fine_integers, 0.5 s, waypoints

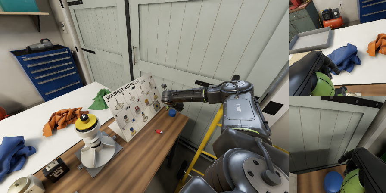R 449 -584 863, 34 -14 -93, -38 -92 0, 55, tips 15 -1 124, 15 94 125, 6 44 74, -9 41 66, -22 39 59. L 503 246 1063, 20 -27 -94, -82 -57 -1, 18, tips 15 -23 124, 15 -70 126, 6 -43 74, -10 -41 66, -22 -39 60. Base. Head -37 35. Camera 92 -54 1399, 65 -49 -58, -60 -80 0
44892,-58363,86327,29599,-5874,5609,5455,1493,-69,12404,1512,9392,12529,640,4380,7388,-948,4051,6580,-2163,3918,5906,50275,24598,106253,26148,-13699,4601,1843,1532,-2331,12419,1497,-7039,12577,600,-4309,7411,-1009,-4071,6572,-2163,-3872,5967,0,0,0,-6493,6187

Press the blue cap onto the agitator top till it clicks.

44879,-58250,85628,29603,-5870,5611,4525,1493,631,12404,1512,8792,12529,639,4351,7325,-949,4056,6544,-2143,3921,5873,50273,24613,106254,26138,-13691,4608,1858,1525,-2343,12419,1470,-7010,12573,583,-4348,7377,-1013,-4079,6582,-2139,-3865,5963,-5,-3,-5,-6489,6186
